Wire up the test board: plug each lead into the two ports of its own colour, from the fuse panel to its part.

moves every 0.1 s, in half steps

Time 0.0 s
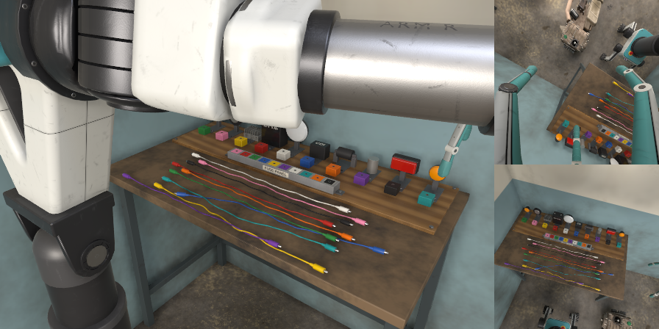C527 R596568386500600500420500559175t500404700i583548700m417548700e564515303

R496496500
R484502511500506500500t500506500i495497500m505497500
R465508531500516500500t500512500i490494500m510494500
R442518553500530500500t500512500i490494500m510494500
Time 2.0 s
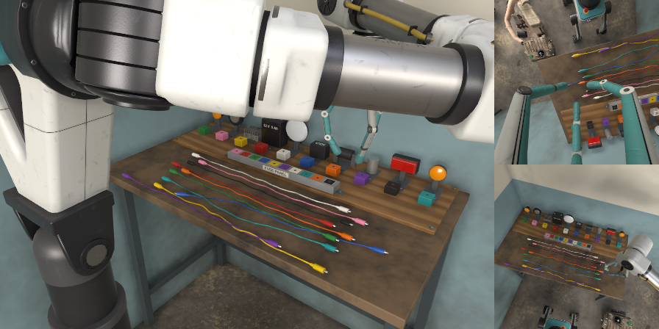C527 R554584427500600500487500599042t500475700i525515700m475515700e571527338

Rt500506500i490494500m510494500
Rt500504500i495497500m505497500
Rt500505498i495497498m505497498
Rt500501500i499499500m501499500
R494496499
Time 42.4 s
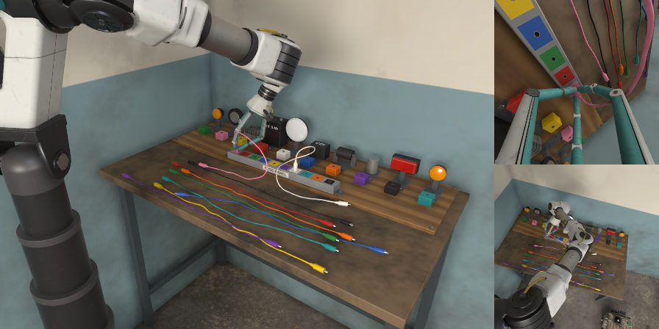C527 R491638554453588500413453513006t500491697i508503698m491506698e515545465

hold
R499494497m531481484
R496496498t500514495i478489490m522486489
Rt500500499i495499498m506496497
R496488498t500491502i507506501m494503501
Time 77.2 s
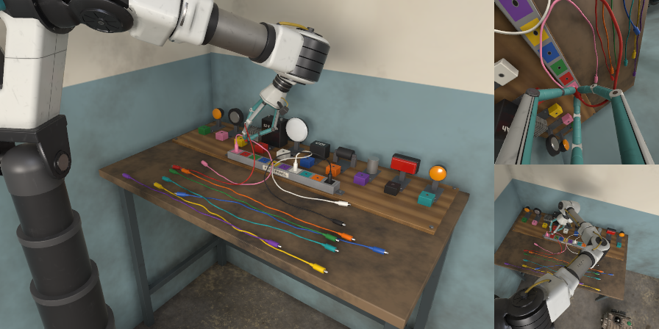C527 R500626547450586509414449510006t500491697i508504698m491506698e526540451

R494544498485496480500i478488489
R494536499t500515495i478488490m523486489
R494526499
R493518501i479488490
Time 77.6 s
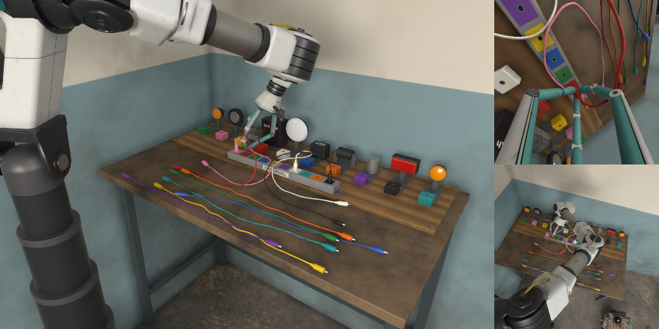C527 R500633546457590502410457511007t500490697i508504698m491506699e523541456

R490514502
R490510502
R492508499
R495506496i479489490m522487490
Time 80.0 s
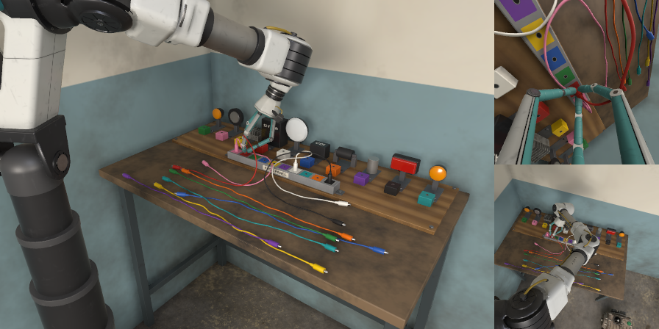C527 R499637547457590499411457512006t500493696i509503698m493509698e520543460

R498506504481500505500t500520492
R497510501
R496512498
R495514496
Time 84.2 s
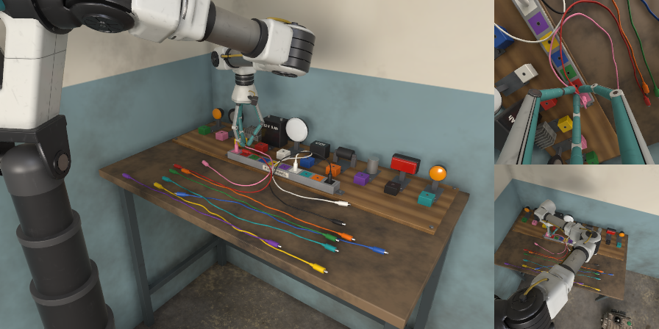C527 R498631547500600500401500514009t500490700i510505700m490505699e522538460

R499498497t500505500i495498500m504498500
R499498497t500505500i495498500m504498500
Rt500506500i495497500m504497500
Rt500506500i495496500m505497500
Rt500506499i494496499
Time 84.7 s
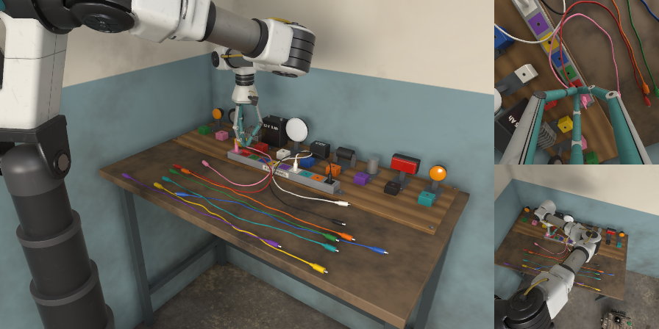C527 R498631547500600500401500514000t500496701i505504702m495504701e522538460

Ri493495498m507496499
Rt500507497i493495496m506496497
Rt500512495i487492494m511493494
Rt500515494i482489492m516490492
R498498499i484490492m515490493
R500498500t500513495i485490493m514491494
R500500500t500512495i486490493m513491494
R500502500i486491494
R498506499t500512496m512492495
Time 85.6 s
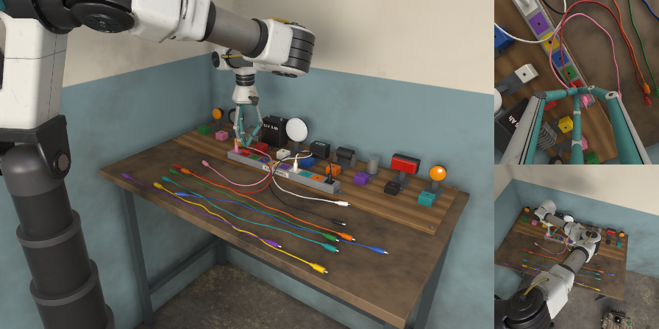C527 R499631548500600500401500514000t500497700i504504701m495504700e522538460

R497508497i487491494
R497512497
R497512497t500511496
R499514497
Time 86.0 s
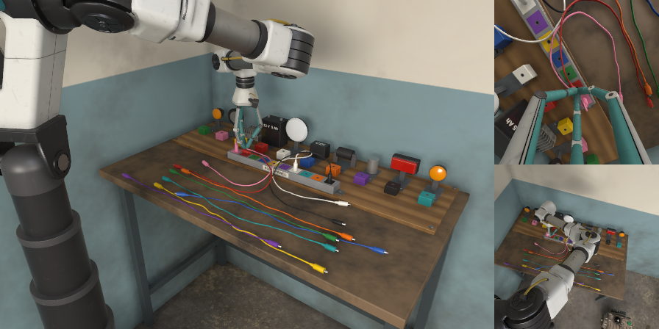C527 R499633547500600500401500514000t500497701i504504701m495504701e521539460

R499512497
R500514496
R498512495
R498510495
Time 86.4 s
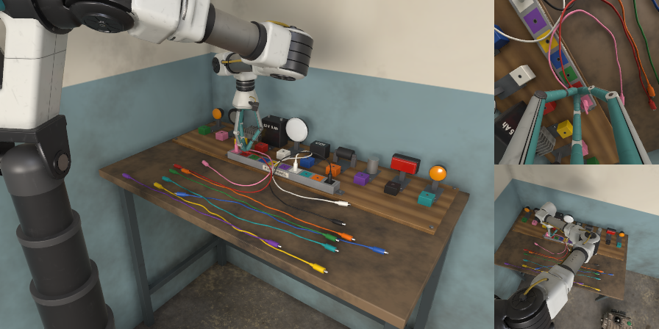C527 R499636547500600500401500514000t500497701i504504701m495504701e521540460

hold
hold
R497498497
R495496496t500509496i489492495m510493496
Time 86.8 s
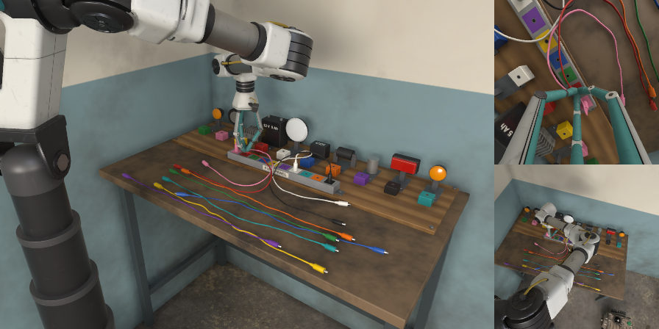C527 R499636547500600500401500514000t500497701i504504701m495504701e521541460

R496494498t500501498i497497497m503497498
R496492500t500490499i507503499m493503499
R497486503t500489499i508504499m492504499
R497480503m492505500
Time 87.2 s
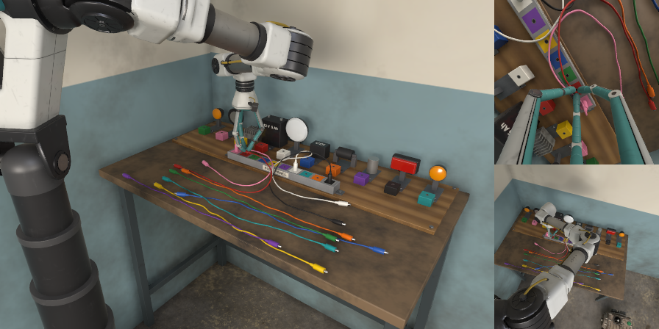C527 R499636547500600500401500514010t500488700i509506700m490505699e521540460

R497470503m495503500
R498468499m499501500
R498474499
hold
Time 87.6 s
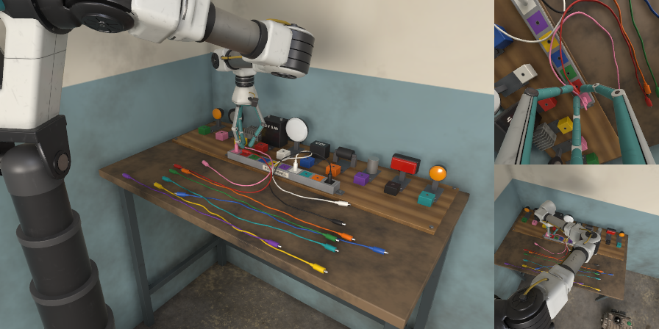C527 R499632547500600500401500514017t500485699i513508700m486508699e521539460

hold
R496494498
hold
hold
R496496498
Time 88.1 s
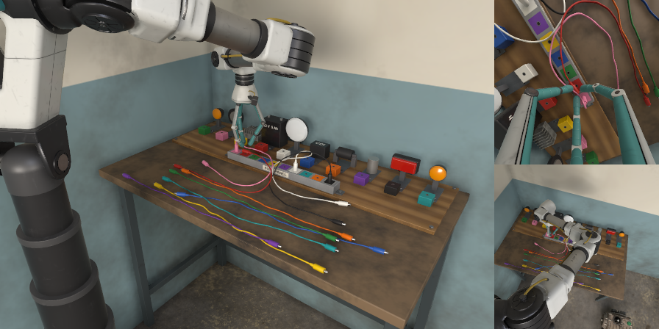C527 R498631548500600500401500514017t500485699i513508700m487508699e522539460

R496498500t500503500i497498500m502499500
Rt500505500i495497499m504497500
R496498500t500505500i495497500
Rt500505500i495497500m504497500
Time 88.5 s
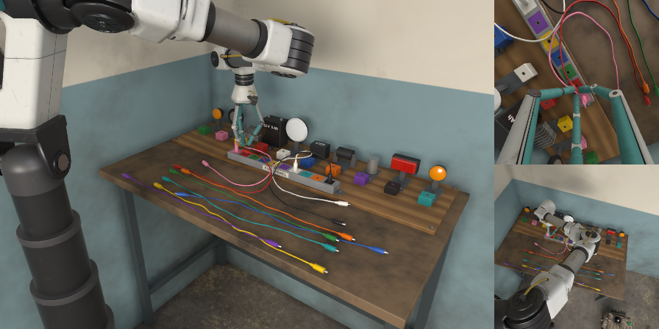C527 R498631548500600500401500514007t500490699i508505700m490505699e521539460

Rt500505500i496497500m504498500
Rt500505500i495497500m504498500
Rt500505500i495497500m504498500
Ri497498500m505498500
Rt500505498i494496497m505497498
Rt500507497i492495496m507496497
Rm507496497
Rt500506498
hold
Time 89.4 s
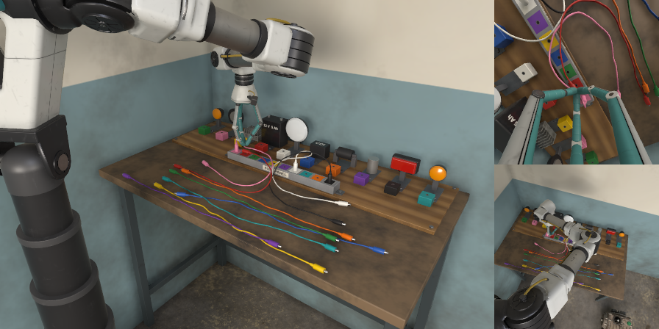C527 R498631548500600500401500514000t500495700i504503700m494503700e521539460

hold
R502498496
R504498495
R504500495
R502502496t500505498
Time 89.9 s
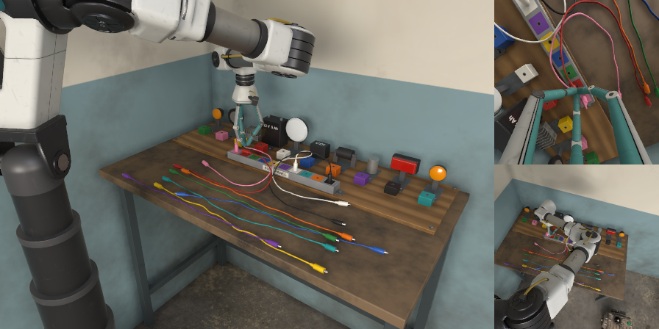C527 R499631548500600500401500514000t500495700i504503700m494503700e521539460

R499506497
R497510497
R497512497i493496497
R497514497
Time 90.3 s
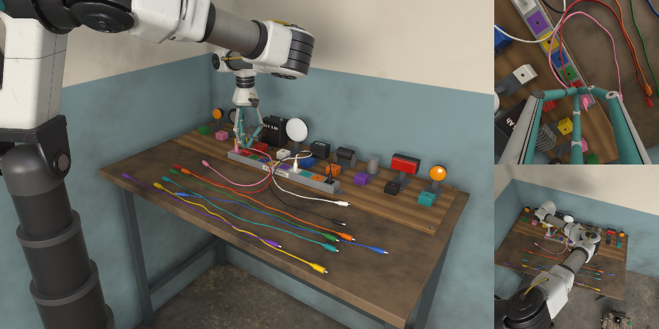C527 R499633547500600500401500514000t500495700i504503700m494503700e521539460

R497514497i493495497
R497514497t500508497i489493495m511494496
R500512496
R500512496t500509497i488492495
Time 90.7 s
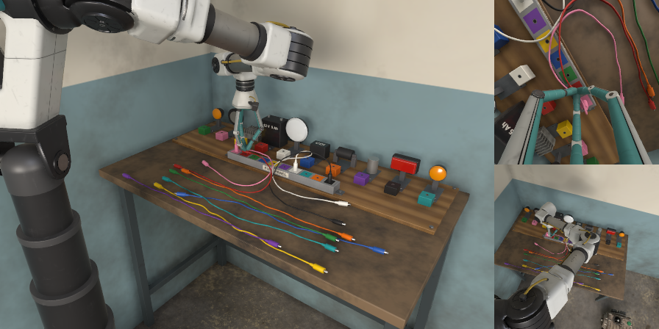C527 R499636547500600500401500514000t500495699i504503700m495503700e521541460

hold
hold
Rm510494496
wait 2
R497498497t500507497i490494495m508495496
R495496496t500504499i495496497m505497498
R494494498t500494500i504501499m497502500
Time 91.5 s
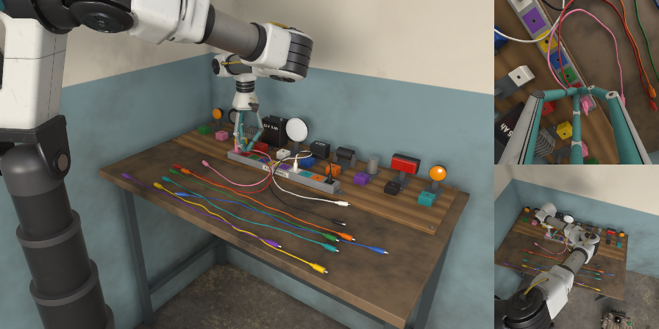C527 R499636547500600500401500514000t500495699i504503700m495503700e521541460

R496492500t500490500i509504499m493504500
R497486503m492505500
R496478505m492505500
R497470503
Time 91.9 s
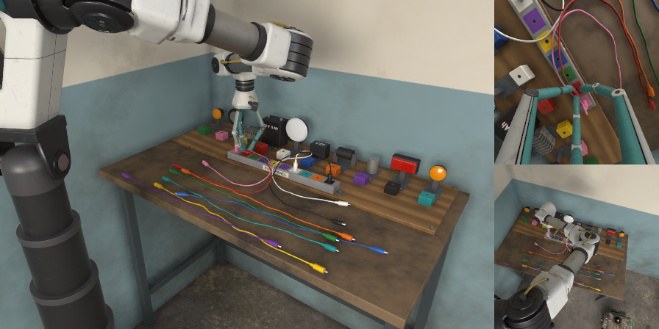C527 R498635547500600500401500514017t500485700i513507699m487507699e521540460

R497468501m499500500
R499474497m502499500
hold
hold
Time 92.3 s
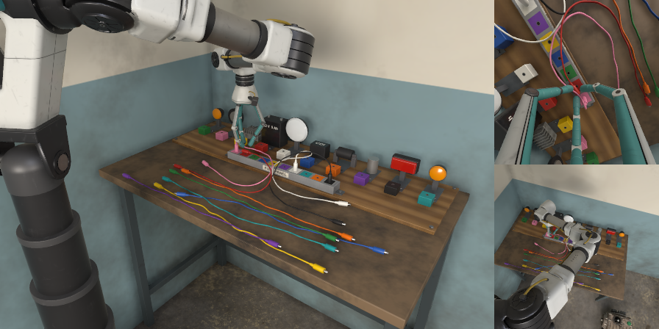C527 R499631547500600500401500514017t500485700i513507699m486508699e521539460

hold
hold
R494496498t500503500i498499500m502499500
Rt500505500i496498500m504498500
Rt500505500m504498500
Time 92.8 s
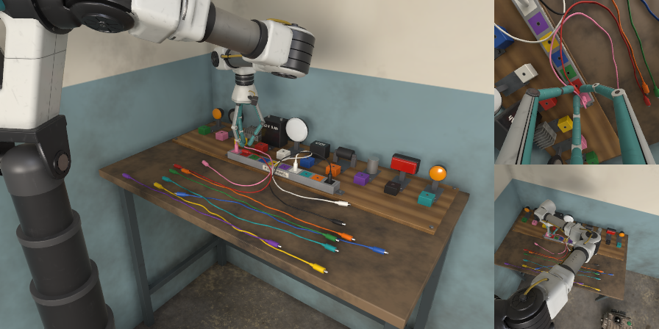C527 R498631547500600500401500514012t500488700i511506699m489506699e521539460

Rt500505500i496498500m504498500
R496498498t500505500i496498500m504498500
Rt500505500i496498500m504498500
Rt500504500i496498500m504498500
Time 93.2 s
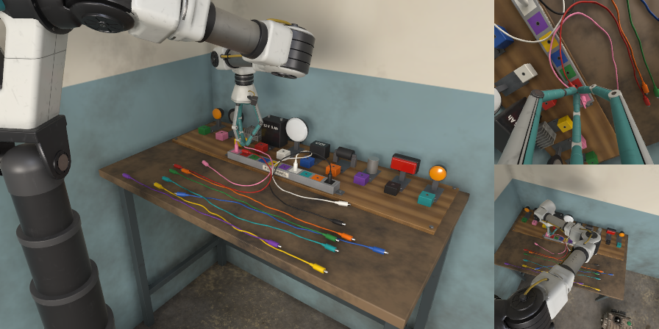C527 R498631547500600500401500514001t500494700i507504699m494504699e521539460

Rt500503500i496497500m504497500
Rt500503499i498498499m502498499
Rt500507497i494496497m506496497
Rm507496497
R501498498
R504498500i494496498
R504500500
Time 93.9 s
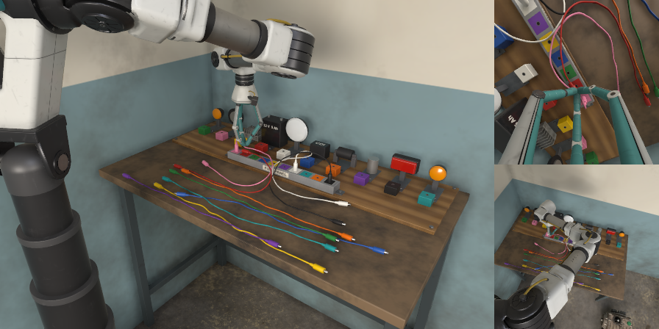C527 R499631548500600500401500514000t500496700i505504700m495504700e521539460

R503502499
R498506499t500506498e498496504
R499510497
R499512497
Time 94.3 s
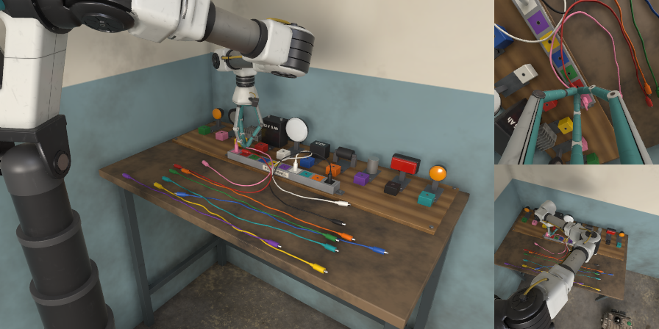C527 R499632548500600500401500514000t500496700i505504700m495504700e521539460

R499512497
R497512497
R497512497t500509497i490494496m510493496
R497514497
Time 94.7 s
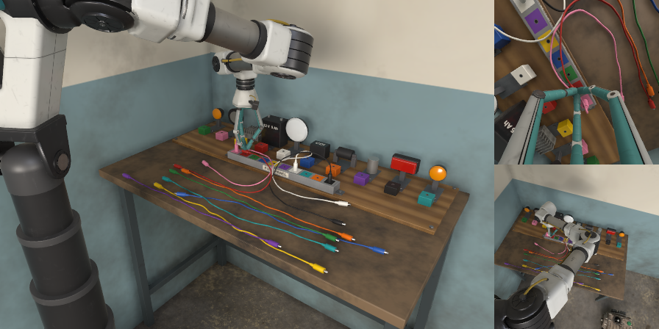C527 R499635547500600500401500514000t500496700i505504700m495504700e521539460

R498514495
hold
hold
hold
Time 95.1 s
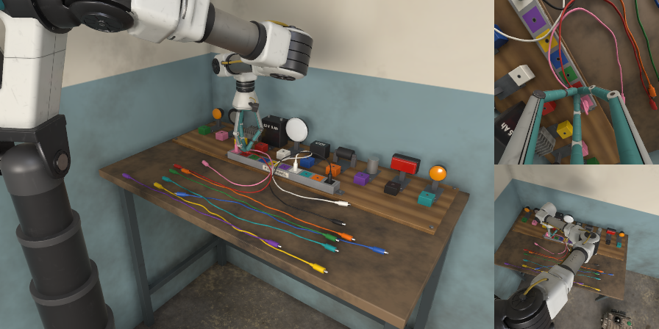C527 R499636547500600500401500514000t500496700i505504700m495504700e521540460

R499502497
hold
R497500497t500505498i494495497m506495497
R495496496t500495499i503500499m497501499
R495494496t500486500i511505500m489505500
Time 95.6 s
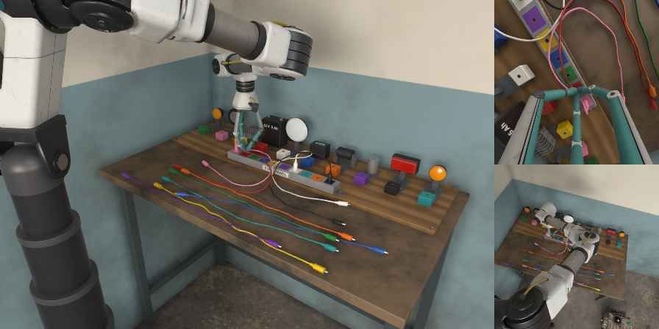C527 R499636547500600500401500514000t500495699i506503699m495503699e521540460

R495492496t500485500i512507500m487507500
R497480497m488507501
R498466499m492505501
R501446503
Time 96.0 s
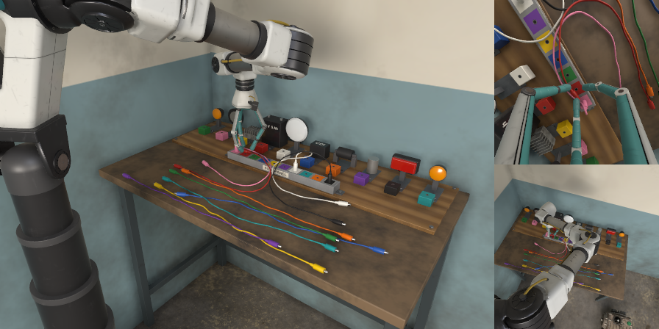C527 R499634547500600500401500514029t500480699i517510699m481511699e521539460

R501428507m500501500
R505414518m502499500
R508408527m503498500
R514414534
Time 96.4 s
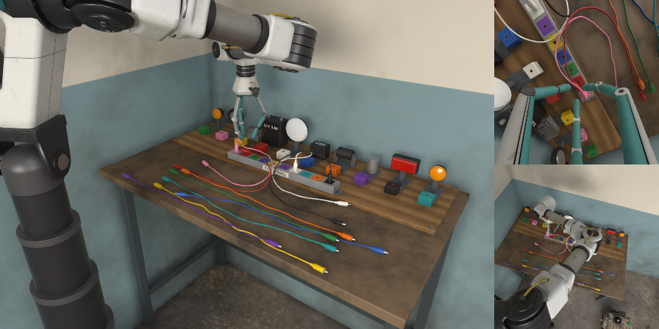C527 R500623549500600500401500514029t500480699i518510699m481511700e522535461

R516424539
R516440539
R514454539
R510470528
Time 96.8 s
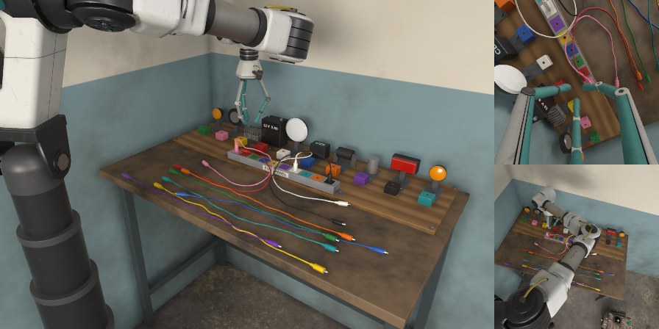C527 R502612556500600500401500514028t500480699i518510699m483510700e521532465

R506482516
hold
hold
hold
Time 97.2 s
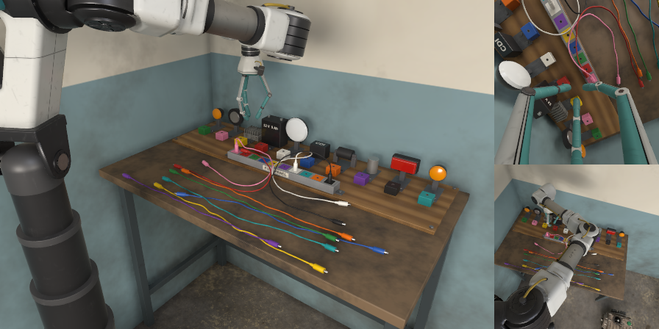C527 R503611558500600500401500514028t500480699i518510699m483510700e520531467

R502506481500514500500t500501500i499500500m501499500
R506514466500530500500t500503499i497498499m504498499
R509522454500544500500t500507498i492495497m509495497
R511522450500548500500t500501500i499499500m502499500e525506458
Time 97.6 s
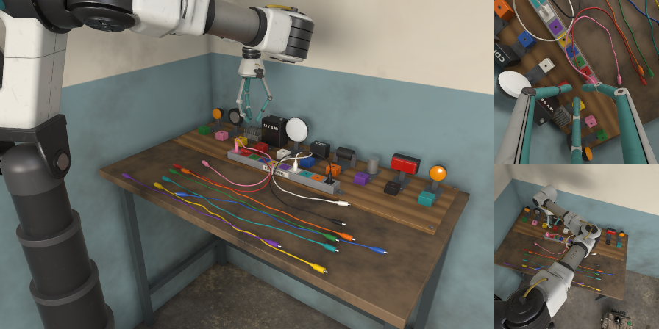C527 R504612554500600500403500526019t500483698i514508698m487508698e522532464

R510524452500550500500m497502501e522504464
R508522456500550500500
R508524460500552500500
R507522464500552500500
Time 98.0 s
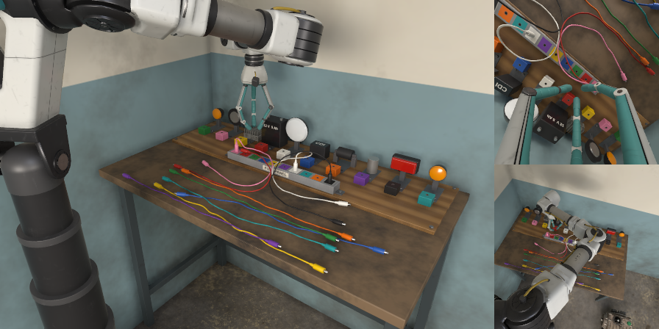C527 R506617547500600500414500551023t500482699i515509699m484509699e525533458

R505522467500550500500
R505522469498550499500
R506522472500550500500
R504522476500550500500
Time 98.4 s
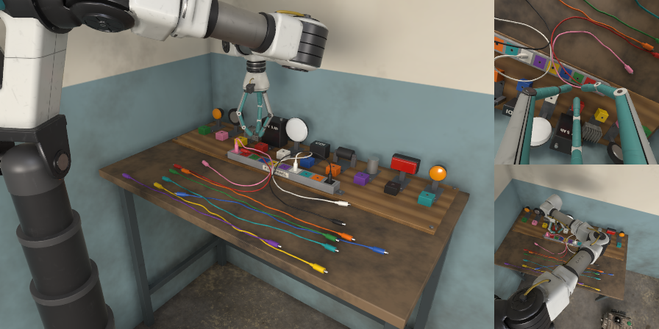C527 R508621543500600500431500572023t500482699i515509699m484509699e527534454

R503522477500552500500
R502522479500550500500
R502530479500544500500
R502540479500536500500
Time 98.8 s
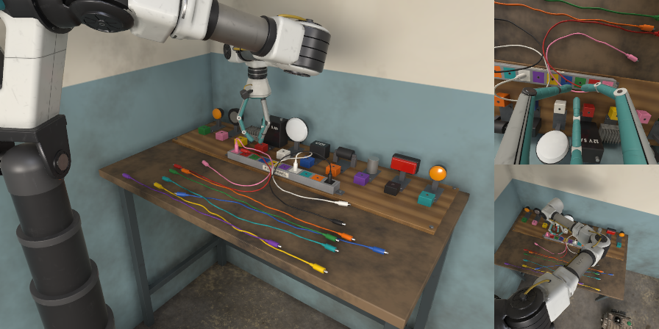C527 R508625540500600500453500588023t500482699i515509699m484509699e527536451

R502554479500524500500
R501562483
R500560489
R498550495e491516505
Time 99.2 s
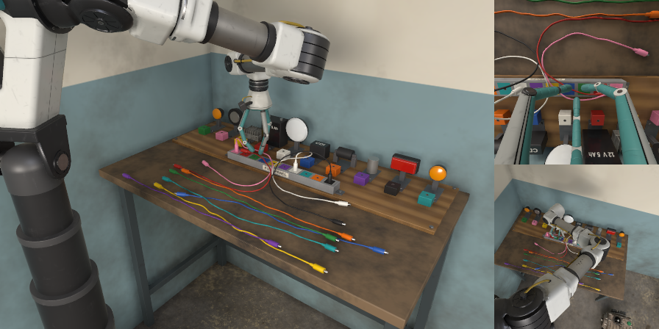C527 R509634537499600500463500593023t500482699i515509699m484509699e527540449

R497536497
R496522498
R494510493
R490502489
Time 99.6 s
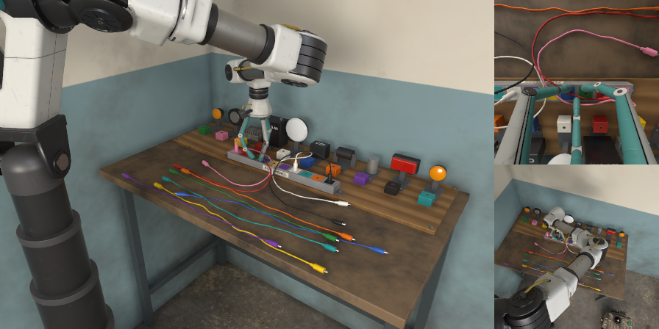C527 R509639537500600500463500593023t500482699i515509699m484509699e526541450

R487498484501500498500
R485498480504500495500
R484500478514500488500
R481504474523500482500
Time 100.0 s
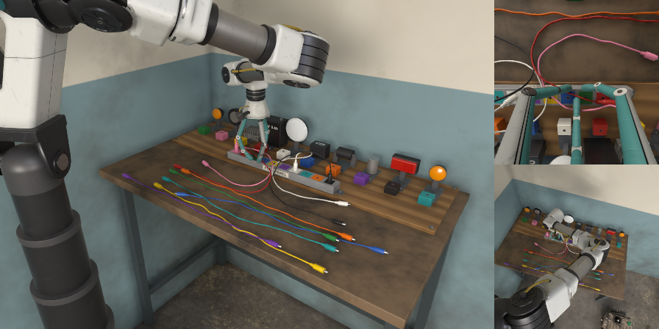C527 R507639535502600502463499593023t500482699i515509699m484509699e527541447

R480506472533500475500
R477506473536500472500
R476508474539500469500
R476508474539500469500
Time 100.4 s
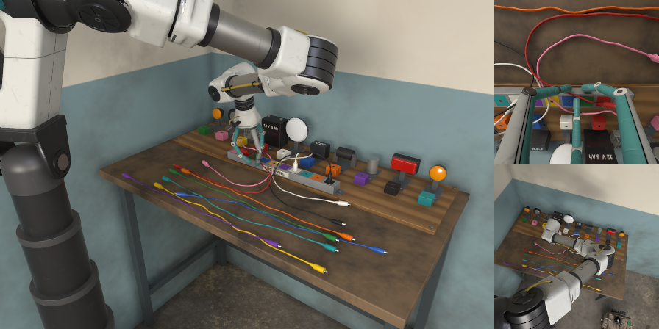C527 R506640532516597519462488592024t500482699i515509699m484510699e530542438

R475510476539500471500
R477512477538500473500m501499500
R480514481535500474500
R483516484531498479500
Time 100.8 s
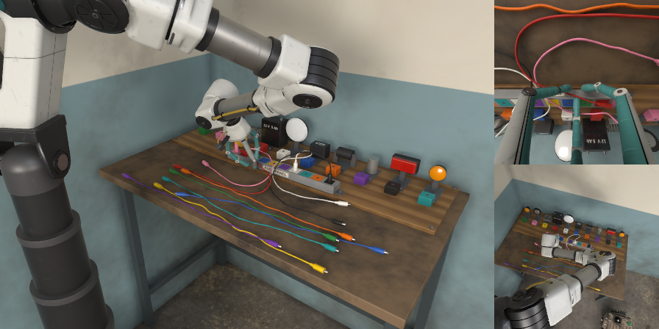C527 R504642530529589536460477589024t500482699i515509699m483510700e529547432

R488512488520498485500
R492508492
hold
R498500499503500499500
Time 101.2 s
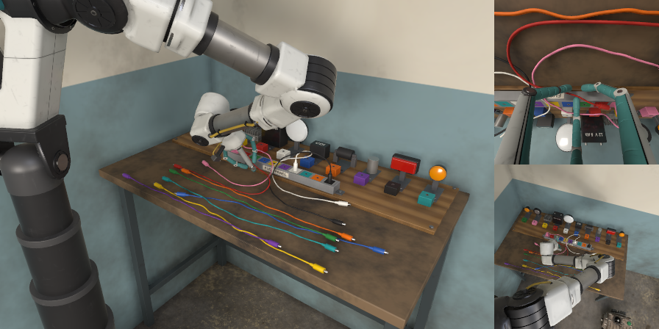C527 R503643529536582546457471585023t500482699i515509699m484509700e528550430

R498498499
hold
hold
hold
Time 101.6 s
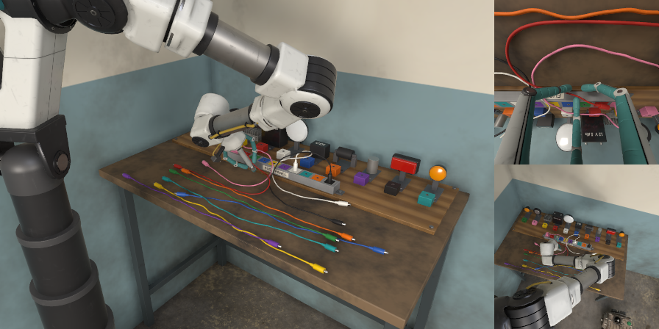C527 R503644529536581546457471585023t500482699i515509699m484509700e528550430

hold
hold
hold
hold
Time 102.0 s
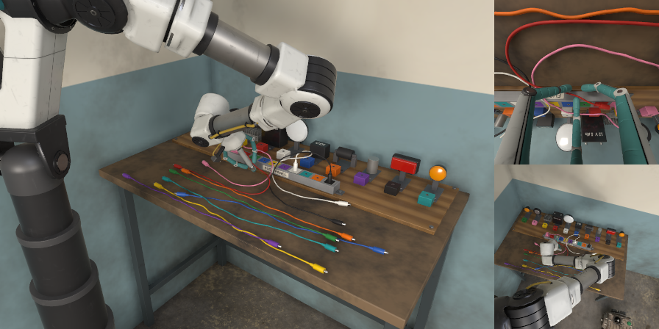C527 R503644529536581546457471585023t500482699i515509699m484509700e528550430

hold
hold
hold
hold
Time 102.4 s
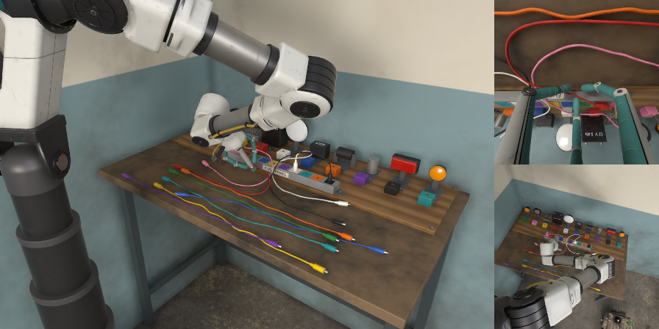C527 R503643529536581546457471585023t500482699i515509699m484509700e528550430

hold
hold
hold
hold
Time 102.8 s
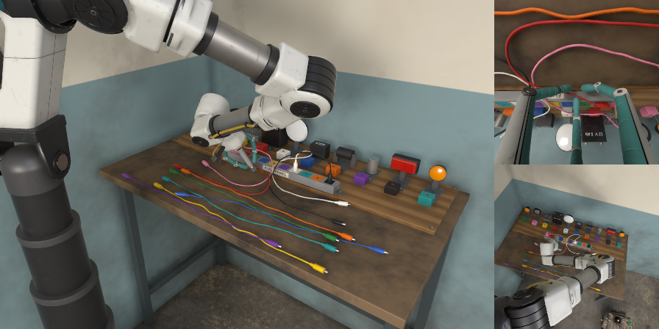C527 R503643529536581546457471585023t500482699i515509699m484509700e528550430

hold
hold
hold
hold
R498500499
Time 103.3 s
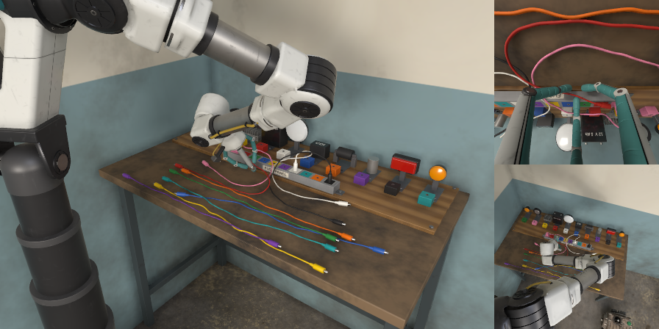C527 R503643529536581546457471585023t500482699i515509699m484509700e528550430

R498502499t500502500i498499500m503499500
R500504500i497498500m504498499
R500506500t500505498i493496498m507496497
R500504500t500503500i498499500m503498500
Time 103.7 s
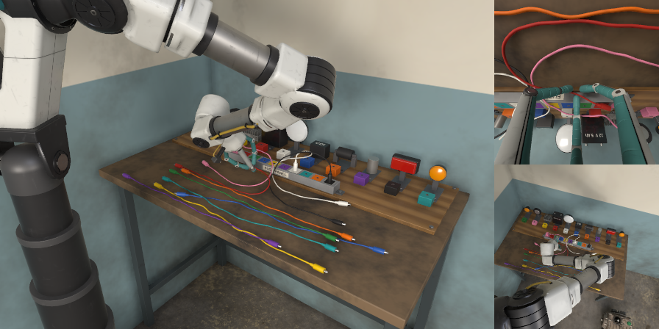C527 R503644529536581546457471585015t500485699i512507699m488507698e528550430

R499504502t500503501i497499501m502499501
hold
Rt500501500i499500500
Rt500506498i494496497m507495497
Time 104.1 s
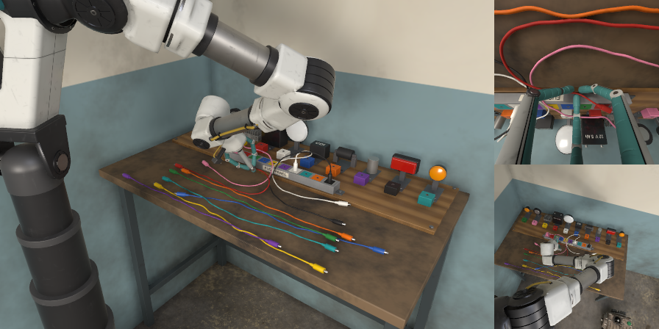C527 R503645530536581546457471585010t500488699i509506699m490506699e528551430

Rt500508497i492495496m510494496
Rt500506498
Rm506496498
hold
